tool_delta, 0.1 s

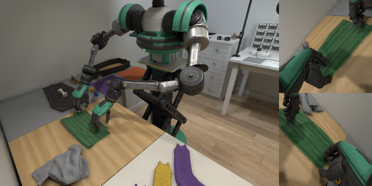R -358 532 786, -2 100 -2, -52 -3 -86, 32, tips 15 23 124, 21 70 125, 4 71 125, -13 71 122, -27 73 109. L -216 533 641, -1 100 -1, 89 1 46, 32, tips 15 -24 124, 21 -70 125, 4 -70 125, -12 -71 122, -28 -73 109. Base. Camera 1330, -2 50 87, 100 5 0

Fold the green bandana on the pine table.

R499501511501500501499t500501500i500500500m500500500r500500500l500500500 L503499511501500496501t500500500i500500500m500500500r500500500l500500500 B500500500
